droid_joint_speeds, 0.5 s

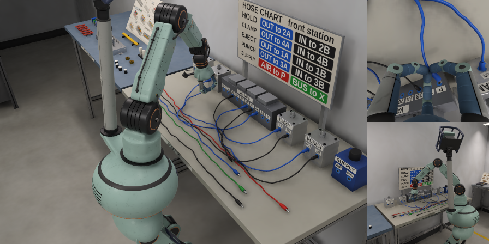R joints -36 31 100 -15 37 13, 440 303 67, 15 1 -99, 82 55 13, 1, tips 0 -7 132, 11 5 133, -6 2 133. Torso joints 291. Base. Camera -401 -1117 1004, 37 74 -56, 88 -48 -7

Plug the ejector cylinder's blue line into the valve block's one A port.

[0.16, 0.07, -0.01, -0.05, -0.06, 0.28, 1.00, 0.000, 0.000, 0.000, 0.002, 0.000, 0.000, 0.000, 0.000, -0.001, 0.000, 0.000, 0.000, 0.000]
